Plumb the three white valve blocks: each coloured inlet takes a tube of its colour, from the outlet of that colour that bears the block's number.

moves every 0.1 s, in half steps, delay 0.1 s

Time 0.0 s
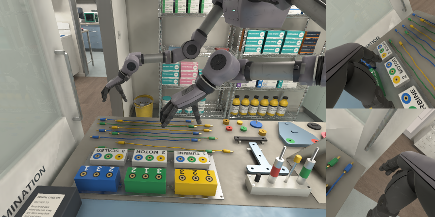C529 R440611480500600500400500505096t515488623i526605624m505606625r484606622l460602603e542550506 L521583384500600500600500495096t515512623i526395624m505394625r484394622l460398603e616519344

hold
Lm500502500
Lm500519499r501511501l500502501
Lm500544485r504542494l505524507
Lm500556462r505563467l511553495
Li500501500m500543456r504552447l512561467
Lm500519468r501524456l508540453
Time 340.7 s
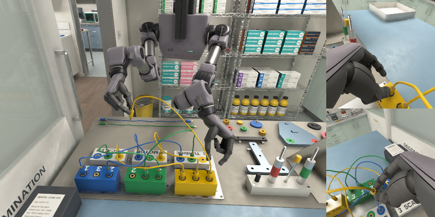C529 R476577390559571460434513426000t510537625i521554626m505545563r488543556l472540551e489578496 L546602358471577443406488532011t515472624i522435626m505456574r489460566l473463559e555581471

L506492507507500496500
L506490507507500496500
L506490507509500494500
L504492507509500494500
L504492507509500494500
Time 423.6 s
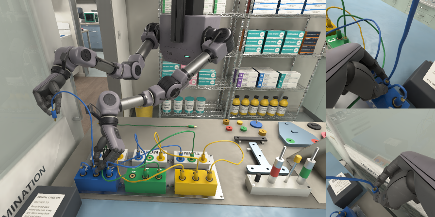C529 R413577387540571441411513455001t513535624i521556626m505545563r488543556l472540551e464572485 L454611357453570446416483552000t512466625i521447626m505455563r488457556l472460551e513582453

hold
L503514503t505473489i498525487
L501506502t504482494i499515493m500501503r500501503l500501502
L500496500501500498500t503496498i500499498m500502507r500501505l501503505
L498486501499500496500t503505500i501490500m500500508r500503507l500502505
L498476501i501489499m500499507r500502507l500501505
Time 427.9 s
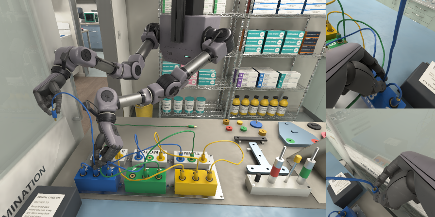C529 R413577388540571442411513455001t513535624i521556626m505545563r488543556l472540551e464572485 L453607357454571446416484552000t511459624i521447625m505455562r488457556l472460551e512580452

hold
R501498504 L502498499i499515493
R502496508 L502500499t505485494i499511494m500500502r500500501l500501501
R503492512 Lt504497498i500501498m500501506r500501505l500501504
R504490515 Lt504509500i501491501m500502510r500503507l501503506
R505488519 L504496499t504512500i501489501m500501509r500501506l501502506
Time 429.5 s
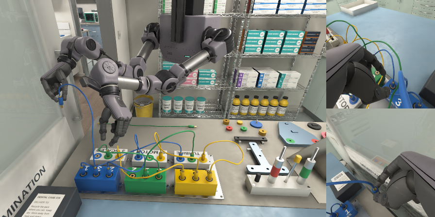C529 R415569398540571441411513455001t513535624i521556626m505545563r488543556l472540551e466577487 L464587367471589465415493552012t515472624i522434626m505456574r489460566l473463559e508574451

R505488517 L512390484503548495500i500501500
R505488517 L506396476497552503500
R504490515 L501404475495550505500
R504492514 L501428481495538505500
R502494508 L501456489497524503500
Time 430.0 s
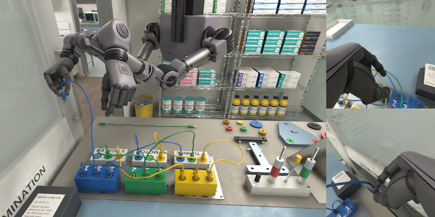C529 R416566403540571441411513455001t513535624i521556626m505545563r488543556l472540551e467579488 L467559364464591480441495581012t515472624i522435625m505456574r489460566l473463559e508566444

L501478496
L499492498498504501500
hold
hold
hold
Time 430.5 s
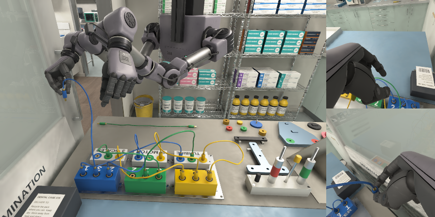C529 R417566404540571442411513455001t513535624i521556626m505545563r488543556l472540551e467579488 L467553363461590482450496587011t515472624i522436625m505456574r489460566l473463559e509564442

hold
L500502500
hold
L500502500
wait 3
B496502505
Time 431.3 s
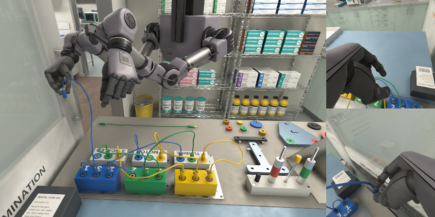C529 R417566404540571442411513455001t513535624i521556626m505545563r488543556l472540551e467579488 L467554363461590482450496587011t515472624i522436625m505456574r489460566l473463559e509564442

B488507519
B476513538
B467518553
B464519556
B468517549
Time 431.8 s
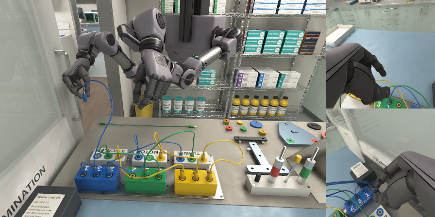C529 R442566395546571446417513446001t513535624i521556626m505545563r488543556l472540551e479579485 L496554360463590478441496581011t515472624i522436625m505456574r489460566l473463559e525564443

B479511532
hold
hold
hold
R500500500499500498500
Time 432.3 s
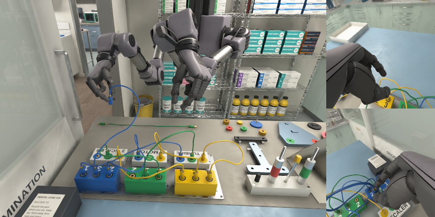C529 R460566391550571450421512440001t513535624i521556626m505545563r488543556l472540551e494579483 L516554360465590475435496576011t515472624i522436625m505456574r489460566l473463559e544564446

hold
hold
hold
hold
R484514496500510500500 L498510501500510500500
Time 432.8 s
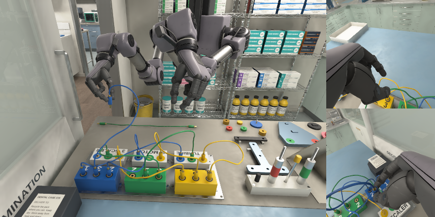C529 R460566391550570450421513440001t513535624i521556626m505545563r488543556l472540551e493579483 L516554360465590475435496576011t515472624i522436625m505456574r489460566l473463559e543564446

R465530493501520498500 L494520502500522500500
R447554489503532497500 L492536502500534500500
R437572488501540498500 L490544503500542500500
R447590489501536498500i499489496 L490548503500546500500
R462604492501530498500t503512497i499487495 L488548503500550500500
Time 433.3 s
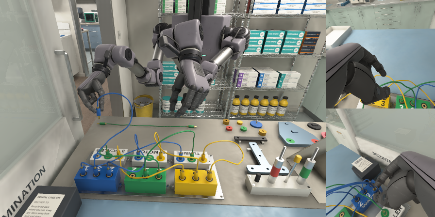C529 R448577388539570440410515460001t513535624i521556626m505545563r488543556l472540551e492581485 L514561361460590485457496590011t515472624i522436625m505456574r489460566l473463559e546570447

R476610494502524499500t504514496i499485494 L486548502500550500500
R482610495500520500500t504516495i499484493 L488548501500548500500
R489602497500514500500t504518494i498482492 L490544503501544502500
R494588500t505520493i499480491 L490538503501538502500
R496564501t505516494i499483492 L492526500501528502500
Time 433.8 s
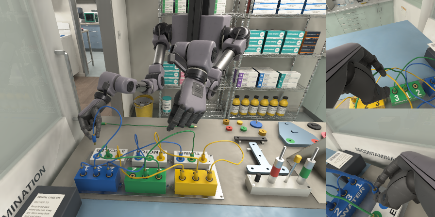C529 R442604387529570435405517475000t512535624i521555625m505545563r488543556l472540551e494589490 L511573362457590502497496600011t515472624i522436625m505456574r489460566l473463559e553579446

R498538501t505510497i499490496 L496516499500518500500
R500518500t505508498i499491497 L498506501
Ri499492497 L498502501
R500500500
Rt502509497
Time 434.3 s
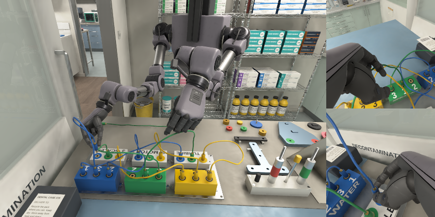C529 R442611387529570435404517476002t514534624i521556626m505545563r488543556l472540551e495592492 L510576363458590507508496600011t515472624i522436625m505456574r489460566l473463559e556580445

hold
hold
hold
R498498499
hold
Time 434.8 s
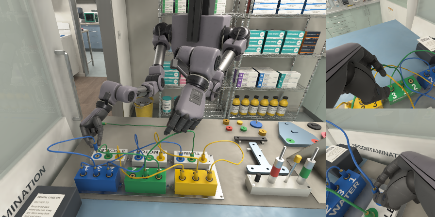C529 R442611387529571435404517476002t513534624i521556626m505545563r488543556l472540551e495592492 L510576362458590507508496600011t515472624i522436625m505456574r489460566l473463559e556580445

hold
hold
hold
R500506500
R500512500
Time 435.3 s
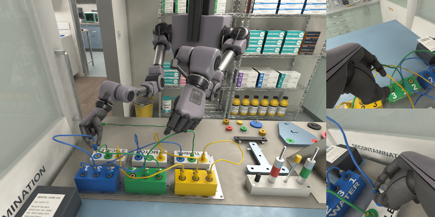C529 R442611387529570435404517476002t513534624i521556626m505545563r488543556l472540551e494592492 L510576362458590507508496600011t515472624i522436625m505456574r489460566l473463559e556580445

R501516502
R500516500
R500516500
R500516500
R500512500
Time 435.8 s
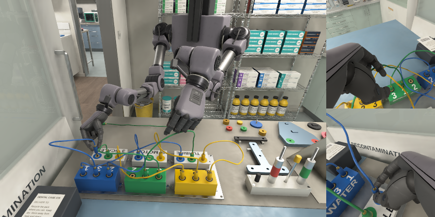C529 R442615387529571435404517476002t513534624i521556626m505545563r488543556l472540551e494592493 L510576362458590507508496600011t515472624i522436625m505456574r489460566l473463559e556580445

R500508500
hold
hold
hold
hold
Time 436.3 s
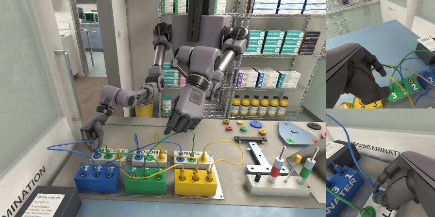C529 R442616387529570435404517476002t513534624i521556626m505545563r488543556l472540551e494593493 L510576362458590507508496600011t515472624i522436625m505456574r489460566l473463559e556580445

R502502499
hold
hold
hold
R501506502t502510497i499490496
R501510502t502511497i499489495
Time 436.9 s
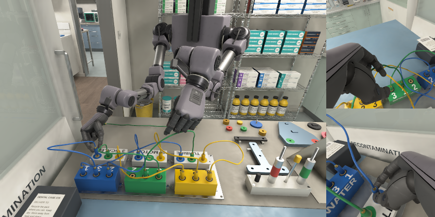C529 R442616387529570435404517476002t513534624i521556626m505545563r488543556l472540551e495593493 L510576362458590507508496600011t515472624i522436625m505456574r489460566l473463559e556580445

R501514502t502513496i499487495
R502518501t502516495i499485494 L500500500
R503520503t503518494i499483493
R503522503t503521493i499481491
R503520503t503523491i498479489
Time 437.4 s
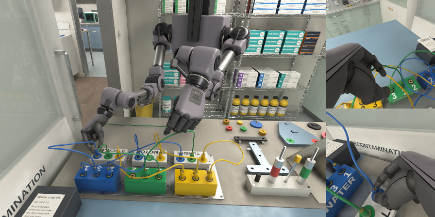C529 R442618387529570435404516476001t513534624i521555625m505545563r488543556l472540551e495594493 L510576362458590507508496600011t515472624i522436625m505456574r489460566l473463559e556580445

R503524503t504526490i498477488
hold
Rt504525490
hold
hold
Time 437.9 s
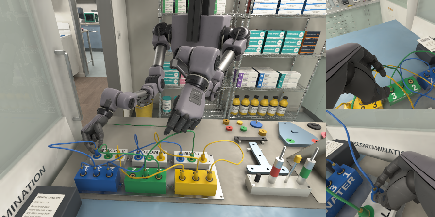C529 R442619387529570434404516476001t513534624i521554625m505545563r488543556l472540551e495594494 L510576362458590507508496600011t515472624i522436625m505456574r489460566l473463559e556580445

hold
R502514501t503517494i499485493
R502506499t501504499i500496499
R502500499t500499500i500501500
R502492501501500502500
R502486499i500501500
R502482499t500499500
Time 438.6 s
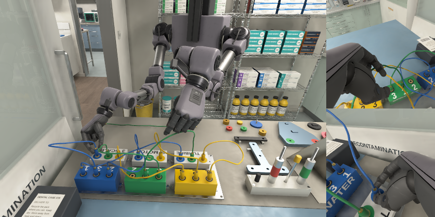C529 R442618387529570435404516476004t512532624i521556625m505545563r488543556l472540551e495594493 L510576362458590507508496600011t515472624i522436625m505456574r489460566l473463559e556580445

R502478499499500502500t500496500i500502499
R502480499t502494500i501507499m500499504r500499504l500499503
Rt502496500i501507500m500498507r500498506l501498505
Rt502500500m500498508r500497507l501498506
R498500501i500502501m500499507r500499505l500499505
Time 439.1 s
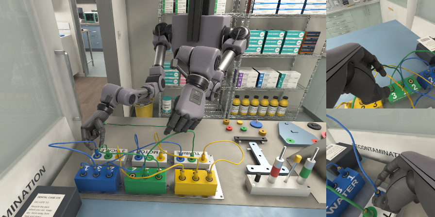C529 R442614387528570435404515476011t514527624i522562625m505544566r488542559l473539554e495593493 L510576362458590507508496600011t515472624i522436625m505456574r489460566l473463559e556580445

Rm500500505r500500504
Rl500500502
Rr500500502
Rt501503500i500497500l500500501
R502500501t501504500i500495500
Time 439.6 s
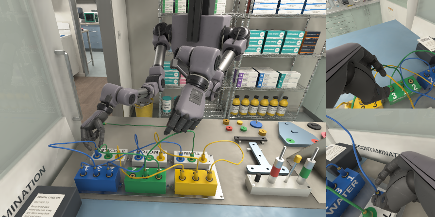C529 R442614387528570434404515476010t514529624i522564626m505543574r489540566l473538559e495593493 L510576362458590507508496600011t515472624i522436625m505456574r489460566l473463559e556580445

R502502501i499495500
Rt500503501i500495500
R500504500t500503501i500494500
R500504500t500504500i500494500
R500506500t500506500i500494500
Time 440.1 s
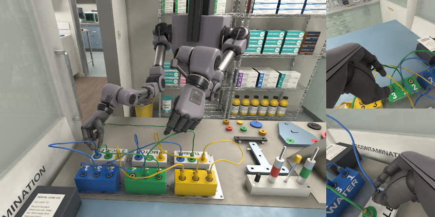C529 R442614387528570435404515476001t515534625i521556626m505543574r489540566l473538559e496593493 L510576362458590507508496600011t515472624i522436625m505456574r489460566l473463559e556580445

R500510500t500506500i500495500
R501514502t500502500i500497499
R503518503t501516494i498482493m500500499r500500498l500500499
R504524505t503530487i498470485m500500497r500500497l500500497
R505528505t504540480i497464477
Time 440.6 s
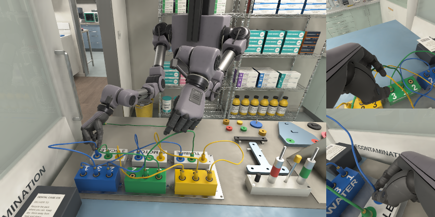C529 R442615387527570434404514476000t516535625i521550626m505543573r489540565l473538559e496594494 L510576362458590507508496600011t515472624i522436625m505456574r489460566l473463559e556580445

R505532505m500500497r500500497
R506536507m500500497r500500497l500500498
R505542509m500500497l500500498
R505548509m500500497r500500497l500500498
R507550511m500500497l500501498
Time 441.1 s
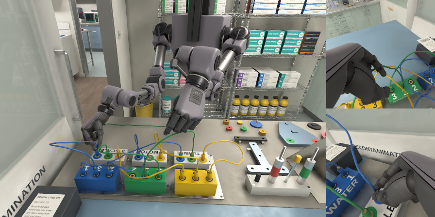C529 R442615387527569433404514475000t515535625i521549625m505543568r489540561l473538555e496594494 L510576362458590507508496600011t515472624i522436625m505456574r489460566l473463559e556580445

hold
Rm500500497r500501497l500501498
hold
hold
R506532509t504537483i497467480m500501498r500501499l500501498
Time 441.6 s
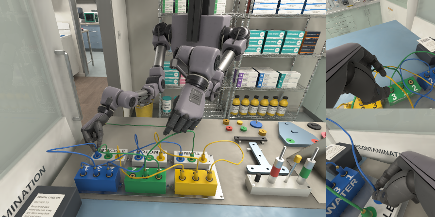C529 R442616387527568432404514475000t515536625i521550625m505543564r488541557l473539552e496595494 L510576362458590507508496600011t515472624i522436625m505456574r489460566l473463559e556580445

R506522507t504533485i498471483r500502499 L503502503
R505514505t503530488i498474486
R502504501t503528489i498475487m500501500
R502496499t503526490i498476488
R499488498t503524491i498477489
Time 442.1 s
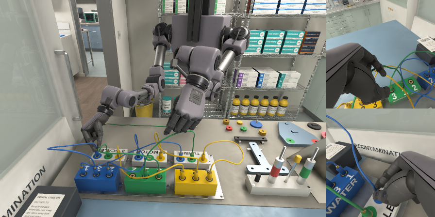C529 R442616387528570434404515476000t514537625i521551626m505545563r488543556l472540551e495594493 L510576362458590507508496600011t515472624i522436625m505456574r489460566l473463559e556580445

Ri498478489
Rt504522492i498478490
hold
hold
hold
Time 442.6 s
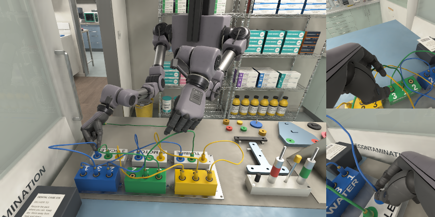C529 R442615386528570435404515476000t511538625i521549625m505545563r488543556l472540551e495593493 L510576362458590507508496600011t515472624i522436625m505456574r489460566l473463559e556580445

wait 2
Rt506518493i499484492m500500501r500499501l500500501 L498498501499500498500
R498500501t505508497i500496498m500499505r500498504l500499504 L498494501499500496500
Rt504495499i501512501m500499508r500497509 L498490501498500492500
Rt504490500i502515501m500501507r500499507l501497506 L498488501497500490500
R497496503t503489500i501515499m500500506r500499506l500498506 L498488501495500489500
